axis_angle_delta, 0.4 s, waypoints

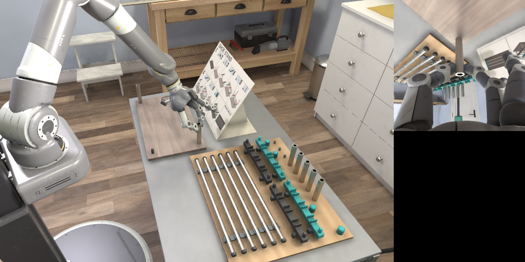R 614 -17 120, 27 -42 -87, 88 48 5, 12, tips 0 -18 175, 30 94 176, 0 18 178, -30 105 173. Base. Camera 49 -799 900, 45 62 -64, 81 -59 -1

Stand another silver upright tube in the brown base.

position: 0.0 0.1 -0.6; rotation: 0.19 -0.66 0.72 0.1; gripper: 0.0; thumb: 0.0 1.1 -0.4; index: 0.0 0.0 0.0; middle: 0.0 -1.9 -0.8; ring: 0.0 0.3 -0.2
base: 0.0 0.0 0.0
